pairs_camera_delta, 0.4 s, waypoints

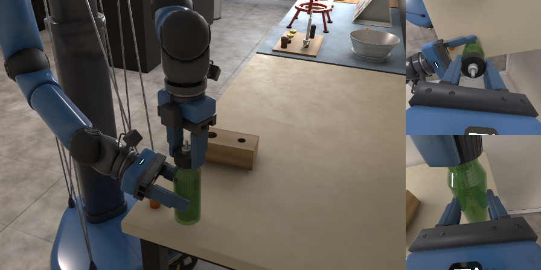R -29 116 759, 90 41 -10, -32 51 -80, 53. L -29 36 709, -1 84 54, 74 37 -56, 46. Base. Camera 1427, 2 -84 -54

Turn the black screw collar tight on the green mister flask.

R: position x=+1 y=-1 z=+1 rotation rx=-0.4 ry=+0.5 rz=-0.1 grip=-10 | L: position x=+0 y=+2 z=+1 rotation rx=-0.6 ry=+46.2 rz=+30.0 grip=-5 | base forward=+0 left=+1 turn_left=+0.0
